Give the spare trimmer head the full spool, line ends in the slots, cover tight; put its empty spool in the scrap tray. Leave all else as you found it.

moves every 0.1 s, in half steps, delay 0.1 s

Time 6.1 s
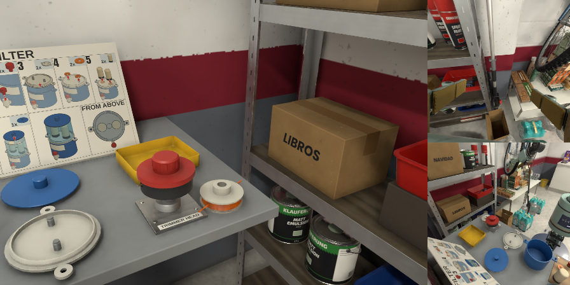C525 R599514302572563528528510405176e492357246

hold
R489502513502500501500
R475504532505500503500
R455508556511506510500
R442510574514514516500
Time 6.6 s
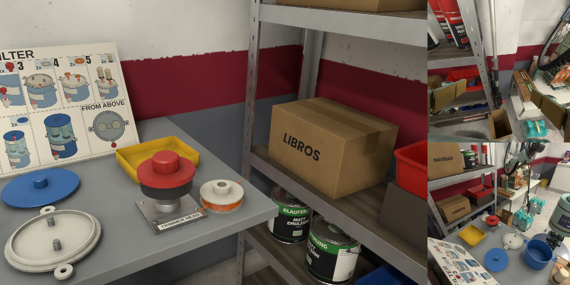C525 R594515308571564529526515405176e491357249

R432512585522522524500
R431512586528532529500
R436512580534540530500
R440510577539544530500
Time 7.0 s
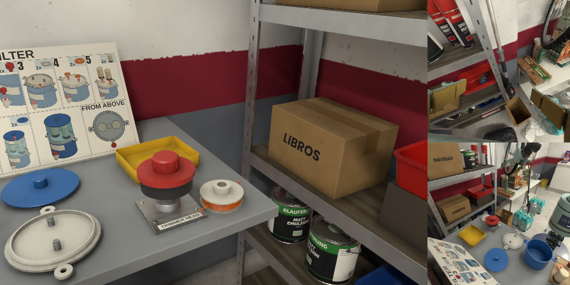C525 R580517325566571526499535406176e484357257

R444510568539546530500
R445506562539548530500
R445506562539550530500
R443508561537550529500
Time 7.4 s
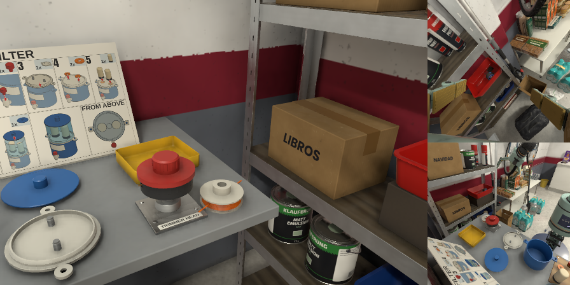C525 R568519339560577523458554427176e479358263

R444510559536550527500
R443510557536550527500
R442510554537550525500
R442508554538550523500
